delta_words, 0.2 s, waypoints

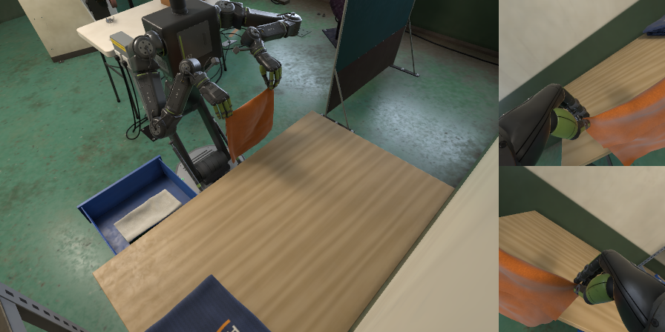R -120 779 953, 28 95 -12, 65 -28 -70, 0, tips 16 39 124, 22 52 126, 3 51 125, -13 47 121, -28 49 109. L 56 778 1121, 12 95 -28, -66 29 70, 0, tips 15 -37 124, 20 -51 126, 5 -49 125, -13 -47 122, -28 -48 110. Base. Camera 1849, -3 76 65, 100 5 0

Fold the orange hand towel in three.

R left 1 down 18t504533483i497479490m501493496r500500500l500501500 L left 1 down 18 away 2 open 1t504466483i499521490m501508495r500500500l500500500 B500500500
